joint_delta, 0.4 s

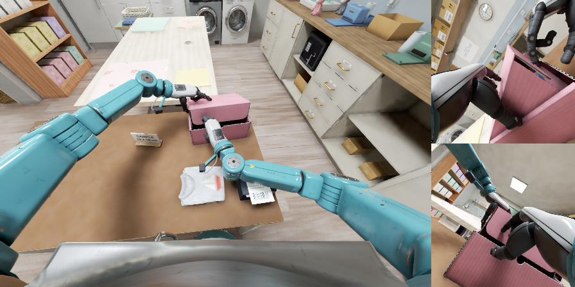R joints 45 20 -79 100 -48 -55 99, 530 43 929, 70 36 -61, 62 11 78, 28, tips 15 17 124, 15 76 125, 6 44 75. L joints 73 23 -67 51 119 -48 -77, 647 76 945, 25 -35 -90, -21 89 -40, 68, tips 16 8 122, 15 -106 123, 6 -44 74. Torso joints 319. Base. Head 0 54. Camera 136 0 1365, 58 0 -81, 0 -100 0

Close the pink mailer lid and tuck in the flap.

R505503496506536496488501t500500500i500502500m500500500 L517491471497471502533499t502499501i500501500m500500500
